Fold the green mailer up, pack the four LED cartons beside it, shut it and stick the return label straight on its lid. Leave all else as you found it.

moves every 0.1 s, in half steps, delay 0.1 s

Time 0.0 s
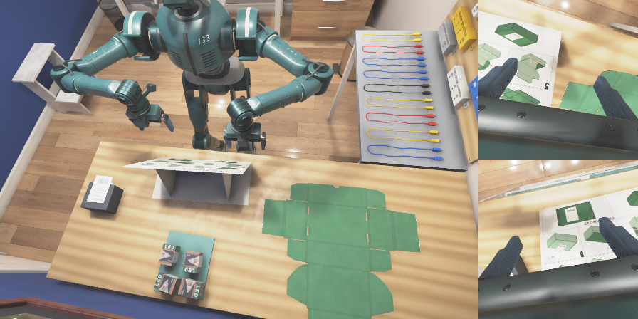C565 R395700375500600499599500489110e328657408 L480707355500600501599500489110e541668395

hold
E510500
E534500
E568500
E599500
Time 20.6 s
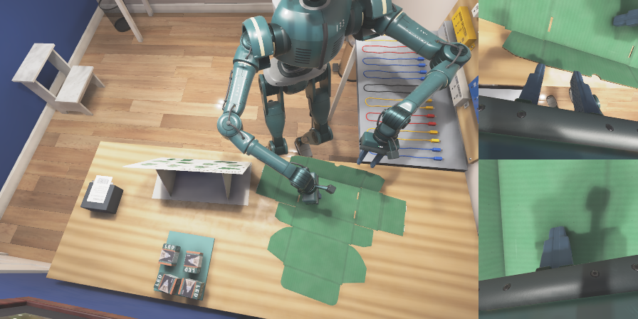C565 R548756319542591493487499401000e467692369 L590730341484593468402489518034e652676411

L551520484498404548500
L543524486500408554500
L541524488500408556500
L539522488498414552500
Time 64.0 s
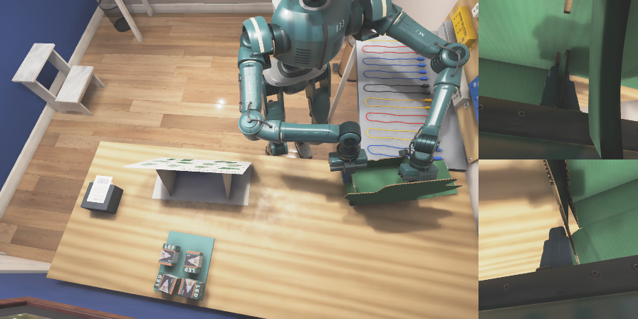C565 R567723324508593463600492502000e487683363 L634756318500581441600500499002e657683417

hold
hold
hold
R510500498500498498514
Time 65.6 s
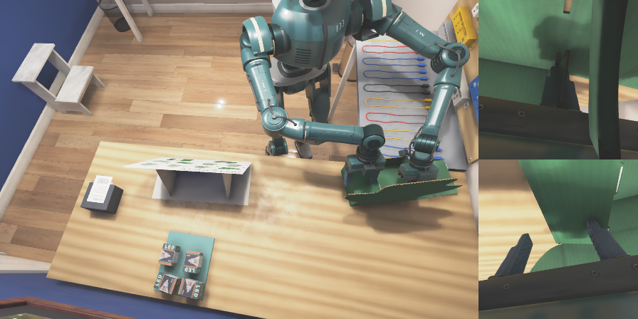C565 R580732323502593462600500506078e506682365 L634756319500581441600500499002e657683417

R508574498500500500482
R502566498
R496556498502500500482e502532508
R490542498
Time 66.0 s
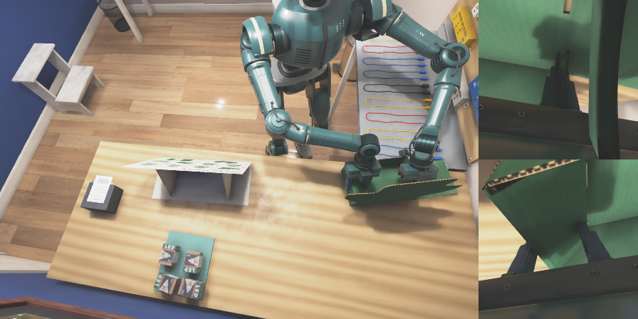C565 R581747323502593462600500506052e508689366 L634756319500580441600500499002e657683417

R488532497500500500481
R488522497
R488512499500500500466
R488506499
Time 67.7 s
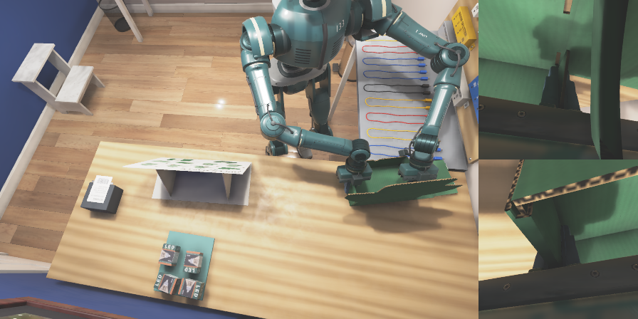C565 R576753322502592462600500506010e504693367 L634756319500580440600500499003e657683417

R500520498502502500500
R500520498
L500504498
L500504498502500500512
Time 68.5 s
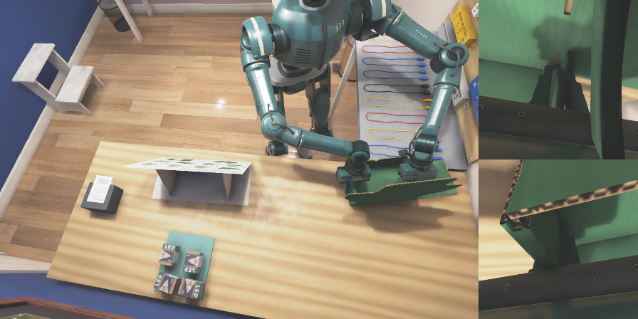C565 R576754323502593463600500506010e505694367 L633756319500581441600500499022e657683416

R500506496 L499474514510494500500
R500502496 L499446528518490501497
L502428540522490505500
L506422550526494511497
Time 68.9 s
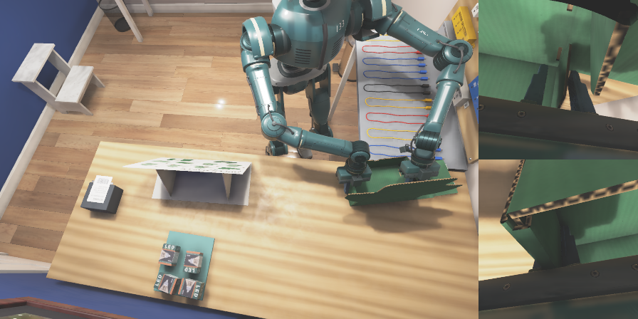C565 R577754323502593464600500506010e505694367 L634750322502584446600500503027e658679417

R500502498 L511416559527498519500
L513418559527502523497
L508448538517502517500
L501480514
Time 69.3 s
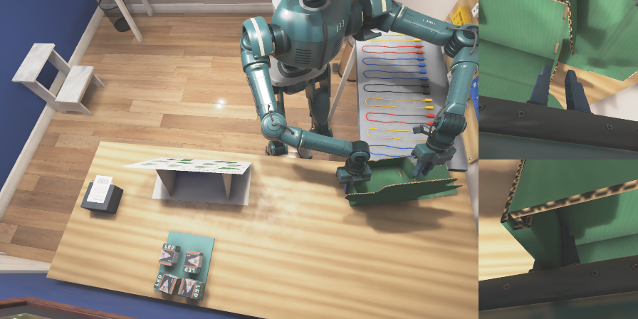C565 R577754323502593464600500506010e504694367 L636733333493593463599511507021e664670424

hold
hold
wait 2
L502502498
hold
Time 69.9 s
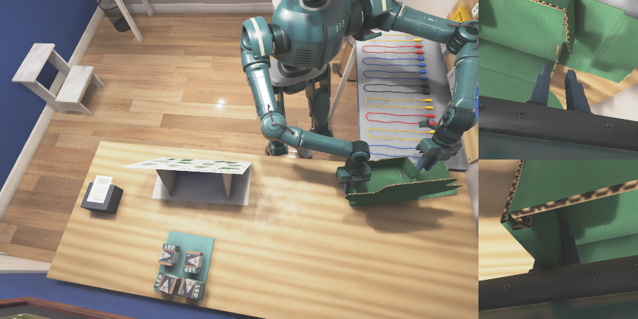C565 R576754323502593464600500506010e504694367 L636731335490593466599513507021e665669425

L502500498
hold
hold
hold
R462502500498500500490 L472502505506502506479
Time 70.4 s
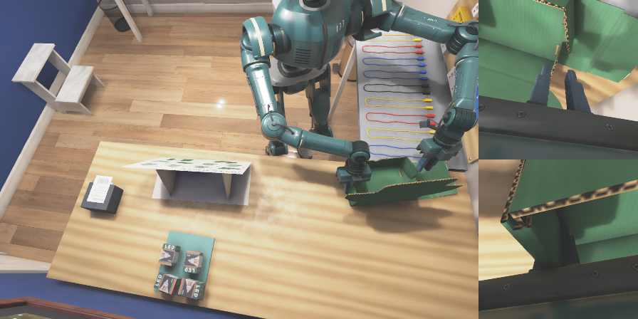C565 R576754323502593464600500506010e504694367 L636731335490593466599513507021e665669425

R426502505 L443502512511504513500e487496483
R406502504498502500500 L427502513513504515500
R408502506 L429502513511504515500
R410502506 L433504515511504515500
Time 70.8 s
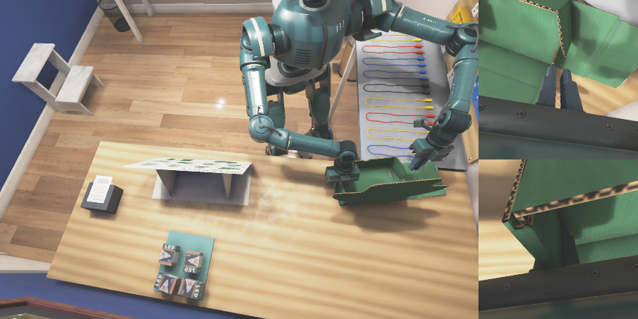C565 R564754323502593463600500506009e491694365 L626731337482594472598520506003e662669422

R410500506 L431502515511506516500
R408500504 L429502513511504517500
R408500504e415500522 L431504513511504515500
R410500506 L431502513511504515500
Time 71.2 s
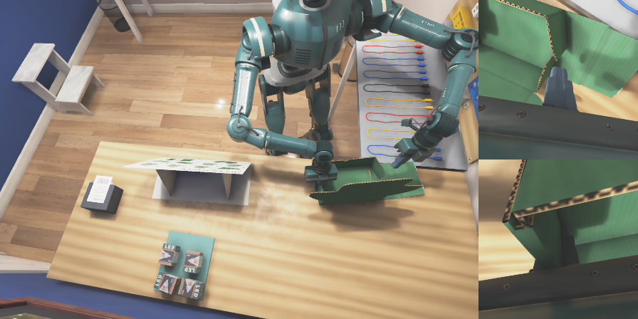C565 R545754324502593463600500505009e472693367 L611731340471594480595531505000e659671418

R410500506 L431502513511506517500
R410500506498502500500 L431502513513506517500
R416500504 L433502513513504515500
R448500502 L431502513511504515500
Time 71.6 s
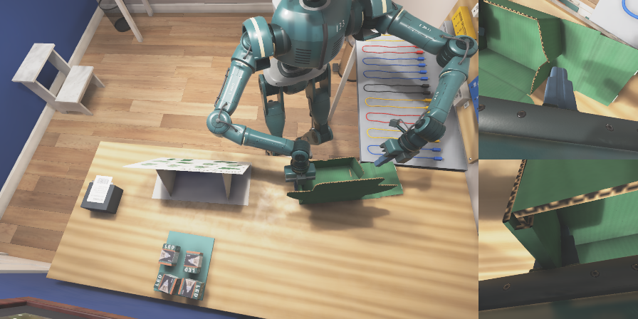C565 R526754326502593463600500505009e455691373 L597732343459591490591541505000e655674413

R482502501 L437502513509504514500
R498502500 L462502508506502510500
hold
L498500500
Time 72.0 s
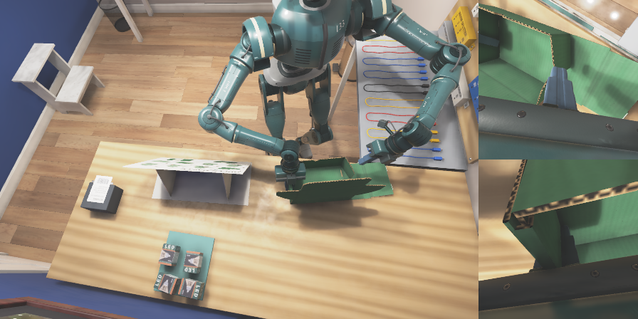C565 R519754326501593463600500504009e450690376 L584732345451587497587549506000e651676410

hold
L500508498
L502538496502502500500e492514496
L502570492e486528493
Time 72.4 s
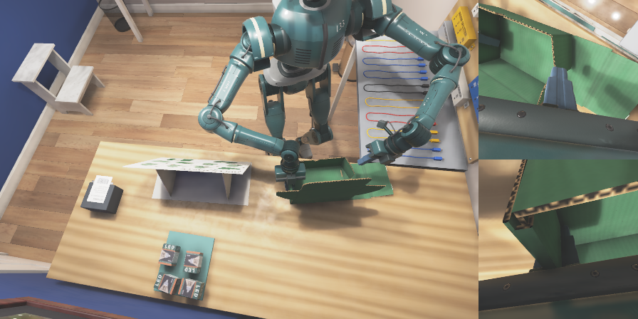C565 R519754326501593463600500504009e450690376 L584733345451587497587549506000e651677410

L500586492e482538491
L494582492
L471552485
L445518478
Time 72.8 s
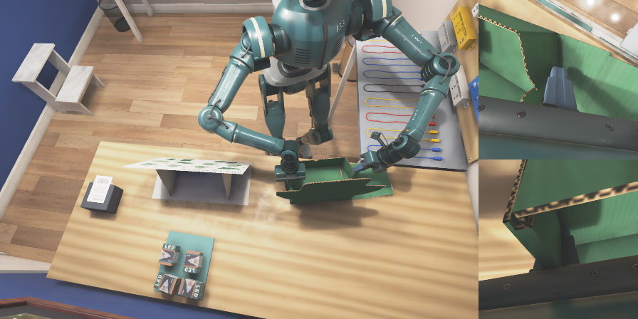C565 R519754326501593463600500504009e450690376 L583750343451587499587549506000e647684408

L431500485
L432498501
L441498519
L450500534
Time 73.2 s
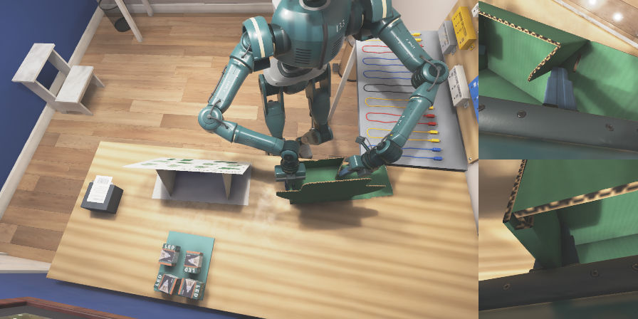C565 R519754326501593463600500504009e450690376 L569751342451587499587549505000e639686403

L462500538
L475494531
L494462490
L516428449
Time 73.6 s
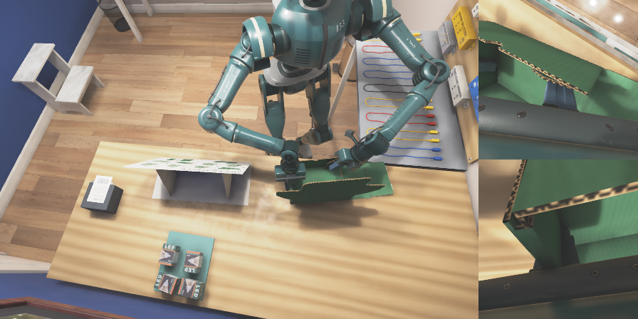C565 R519754326502593463600500505009e450690376 L562750348451587498587549505000e639685403

L539408442
L556410458500500502500
L587436476496490506500e551470528
R500502498 L609470487491480512500e578492551
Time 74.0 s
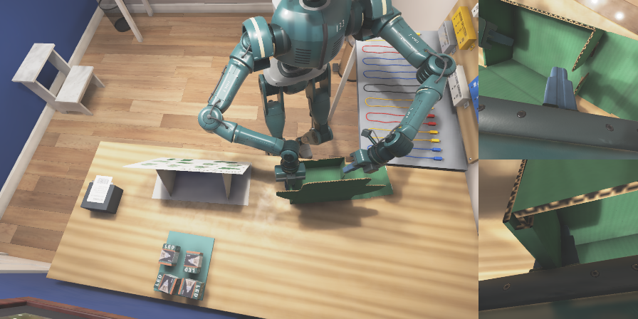C565 R519754326501593463600500504009e450690376 L572731337450586497586550506000e638678401

L620490493491474516500e585508566
L622494493489474518500e579514571
L622494493489474518500
L622492493489474516500
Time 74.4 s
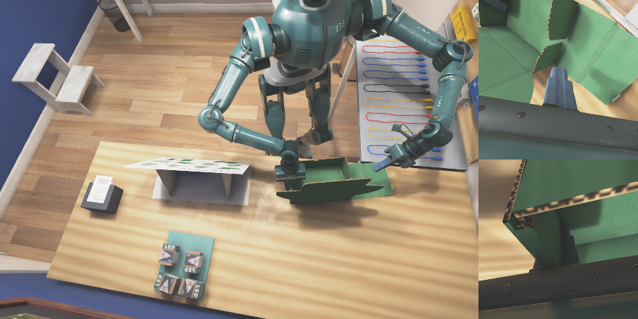C565 R519754326501593463600500504009e450690376 L598729336443579481578560517000e655678414

L620494493491472516500
L614494493491474516500
L572496497494484510500
L524498499
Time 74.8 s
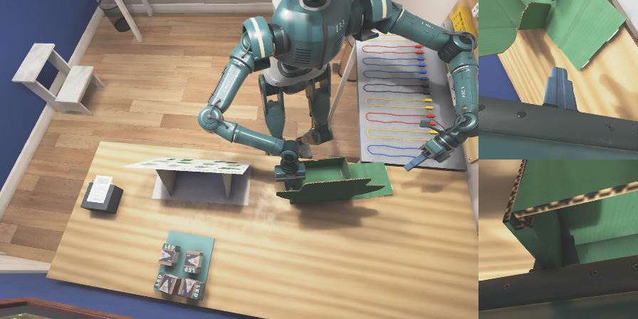C565 R519754326501593463600500504009e450690376 L623727335439571464566570527000e665681427

hold
hold
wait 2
L498500500
hold
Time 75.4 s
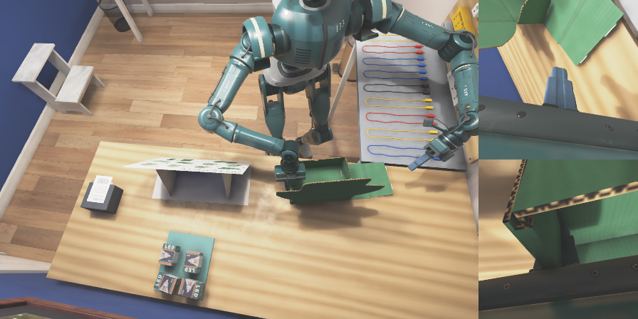C565 R519754326501593463600500504009e450690376 L624727335439570463566570527000e666682429

L498500500
hold
hold
hold
R498502498499500488500 L500508498
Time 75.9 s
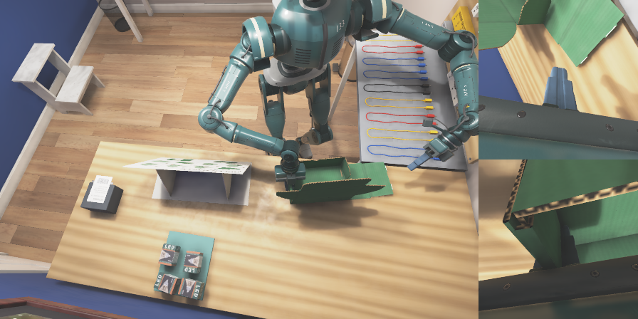C565 R519754326501593463600500504009e450690376 L623727335439571463566570527000e666682429

R498502498499500474500 L498514498
R496500498499500468500 L496518498498498500500
R496500500499500468500 L496516498
R498500500499500468500 L498516500
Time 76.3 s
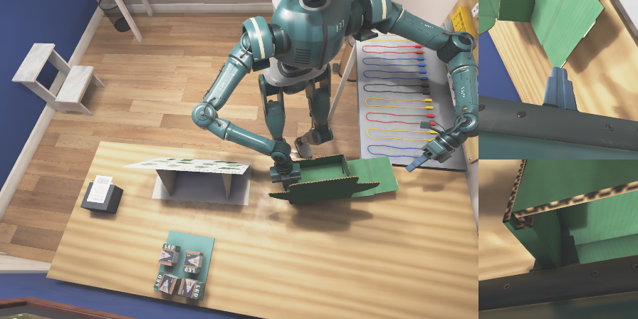C565 R518754326518591464598483504009e444690380 L623730335440570462566571527000e666683429

R498500498499500470500 L494516500
R498500498499500482500 L474518497
L450518496e492500490
L438518495
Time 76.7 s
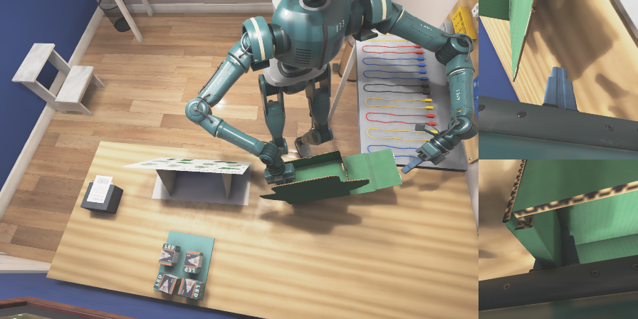C565 R518754326533588464594467504009e438690386 L619733334440570462565571527000e665685428

L442514497498498500500
R502500498497500512500 L454508498
R502502498497500524500 L470500499500500500500
R504502500499500530500 L478498497
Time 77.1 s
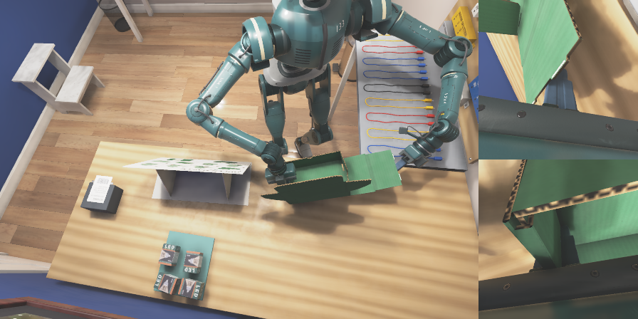C565 R518754326527589464596472504009e438690385 L608736334440570461565571526000e664685426

R504502500497500532500 L476498499
R504502500497500532500 L474496499
R502502498497500530500 L474494499500500496500
R502502498497500518500 L466482499497506476500
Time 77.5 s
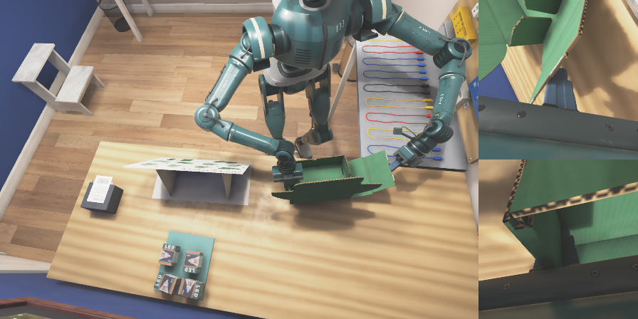C565 R519754326507593463600495504009e446691378 L603735333440570462566570526000e662685424

L458468498496510456500
R498502500498500502500 L454462498494512446500
L456466498494514444500
L456474498496514444500e440430445
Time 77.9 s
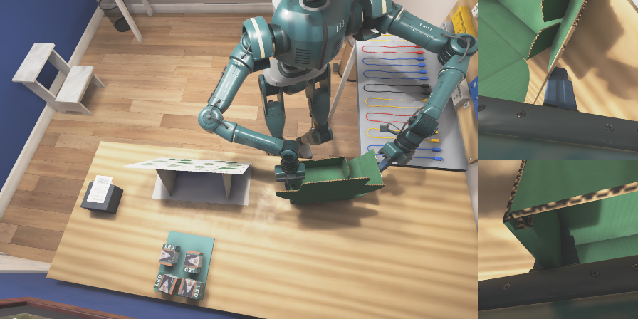C565 R519754326502593463600500504009e450691376 L594729333462585463586547518000e658674416

L454480498498514446500e428436445
L454482498498514446500e416440446
L458484498498512448500e416452454
R500502498 L474488499497508468500
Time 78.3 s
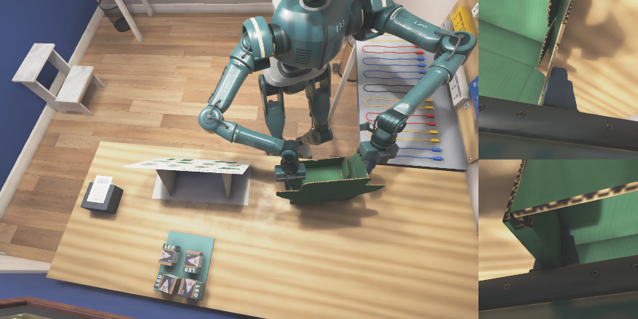C565 R519754326501593463600500504009e450691376 L584724332495593463599508508000e643660405

L490496500
hold
L500502500502500500500
hold
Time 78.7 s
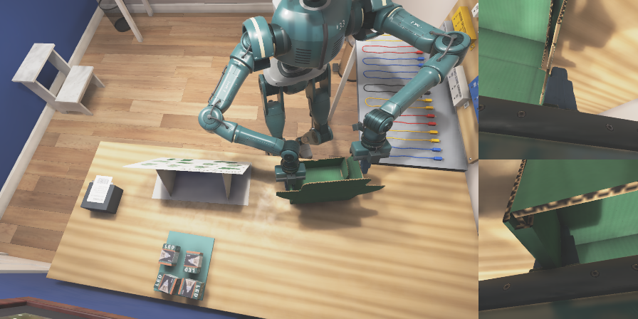C565 R519754326501593463600501504009e450691376 L582723332503593463600499505000e636656401

L498500500500500500500
hold
L498500500500500500514
L490500498
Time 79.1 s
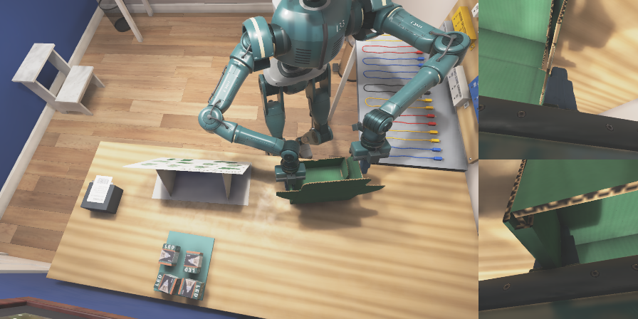C565 R519754326501593463600501504009e450691376 L582723332503593463600499505000e636656401

L482498497500502502525
L478498497
L476498497500500500521
L478502497500500500500
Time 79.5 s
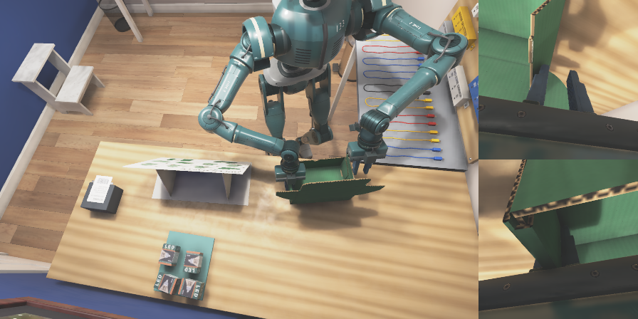C565 R519754326501593463600500504009e450691376 L579723332502593463600500505031e634657400

L480508497500500502519
L482514497
L480520497500500500519
L482524499
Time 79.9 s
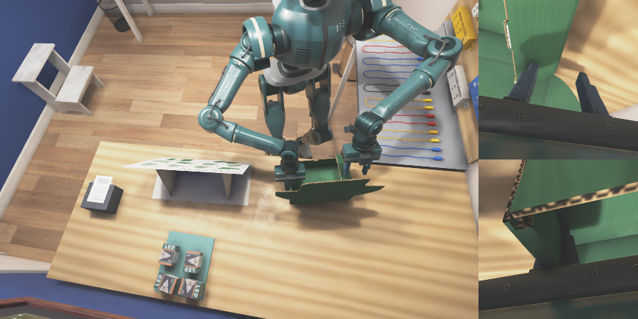C565 R519754326501593463600500504009e450691376 L575725331502593463600500505058e631657398

L482532499500502500516
L484548497
L484564497500500502493
L490574496
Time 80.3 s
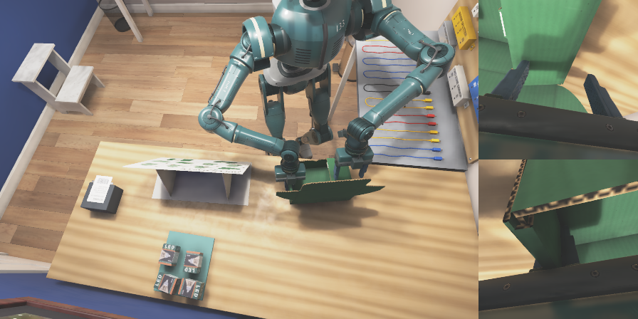C565 R519754326501593463600501504009e450691376 L571733331502593463600500504079e627661396

L494574498500500500478
L498566498
L502554498500500500481
L506544498
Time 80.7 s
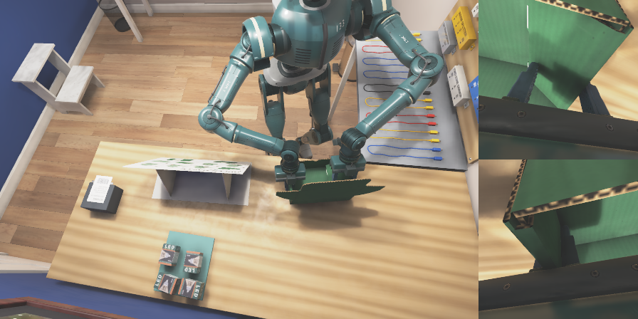C565 R519754326501593463600501504009e450691376 L570747330502593463600500504052e624670395

L506534500502500500490
L508524500502500500490
L510516500500500502461
L510508500
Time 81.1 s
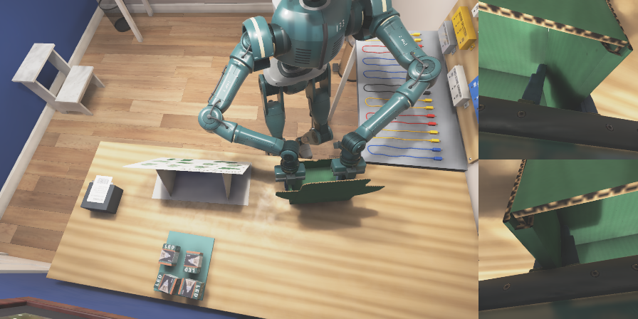C565 R519754326501593463600501504009e450691376 L572752330502593463600500505030e624673395

L510502500500500500500
L510502500
L508502500
L500502500
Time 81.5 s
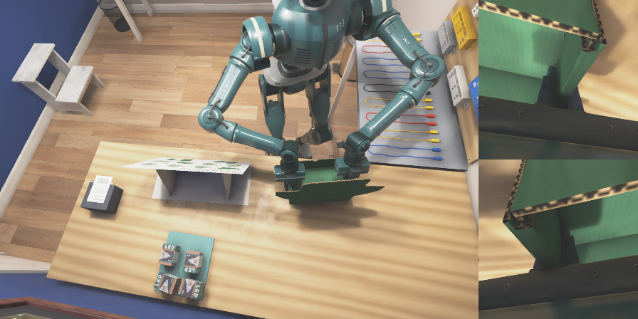C565 R518754326501593463600501504009e450691376 L575752330501593463600501505009e627673396

hold
hold
R504502500498498498510 L500504500502500500509
R504502500498498498517 L500506500
L498514500
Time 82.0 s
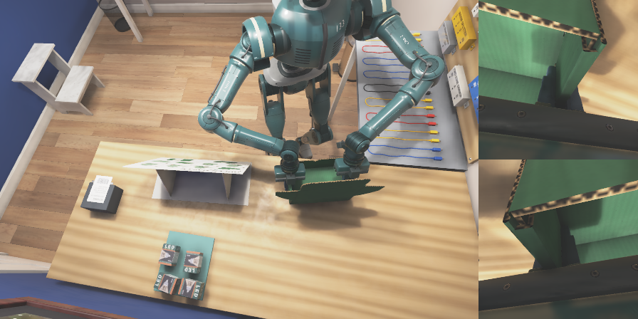C565 R519754326501593463600500504014e450691376 L575752330502593463600500504009e627673396

R502496500 L500520500500500500500
R500464506 L500526500500500500509
R497424512 L500524500
R497394518 L500516500
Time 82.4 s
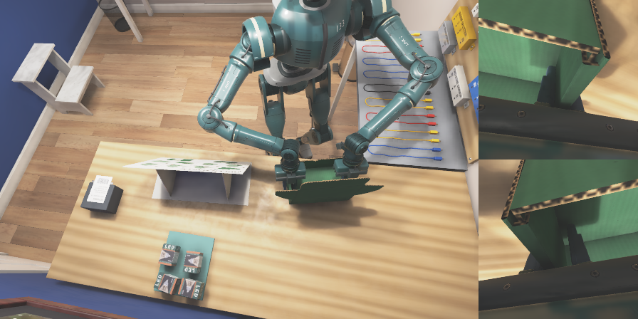C565 R519751327502593463600500505026e449690376 L575755330502593463600500504010e626674396

R497392518 L500516500
R497430512502500502500
R498476504
L500506500
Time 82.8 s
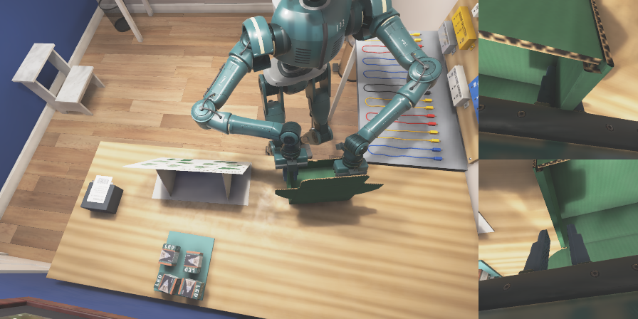C565 R518731331502593462600500505026e446682376 L575756330501593464600500504010e626675395

L500500500
L500498498
hold
hold
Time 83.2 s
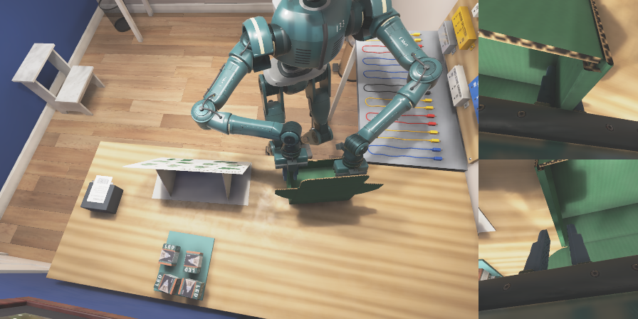C565 R518731330501593463600500505026e446682376 L575755330501593464600500504010e626675396

hold
R488454501500500500540 L508500500498494500490
R472412507500504500540 L516500501498490500500
R449414516500524500539 L522498501498490500500
R433440521502544500500 L522500501498490500500
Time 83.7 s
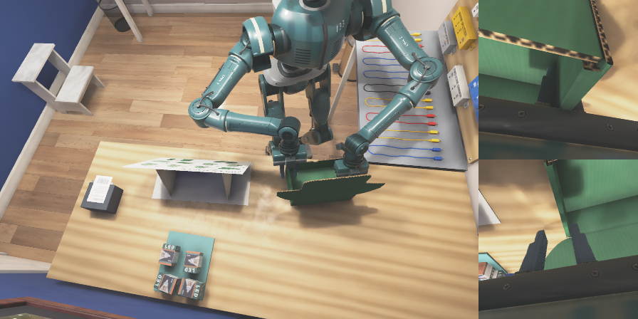C565 R516721331501593463600500504038e444678377 L576755330503593464600500508009e627674396

R421454523504558500500 L518500501500490500500
R417456522504562500500 L518500501500490500500
R417456522502562500500 L520498501500490500500
R423460523502558500500 L518498503500490500510
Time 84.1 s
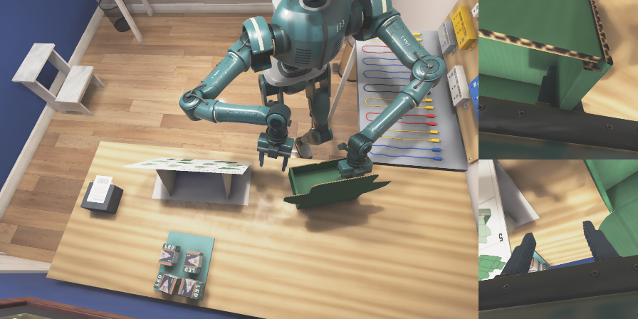C565 R500709336488593466594500466068e438673382 L580755331506593464599500515009e629674397

R451476514502538500500 L510500500498494500504
R482492505
L502502500500500500500
L502502500502500500513
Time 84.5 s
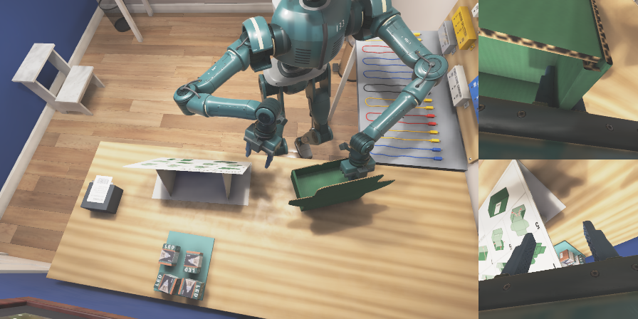C565 R489704339480594472581500441068e434671386 L583755331507593463598500520013e630674397

hold
hold
hold
L498496500
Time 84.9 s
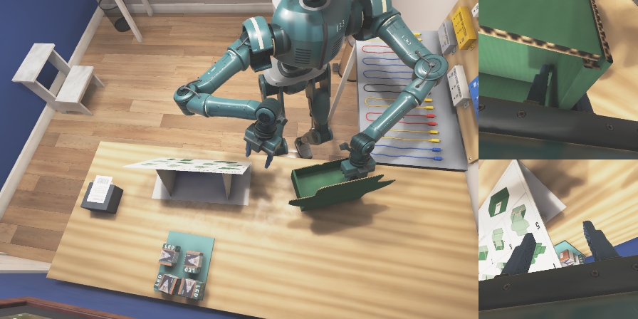C565 R489704339480594472581500441068e434671386 L583755331507593464598500520026e630674397

L498464506
L497426514
L497400520e521432513
Re500494500 L503396526500500500536e527432519
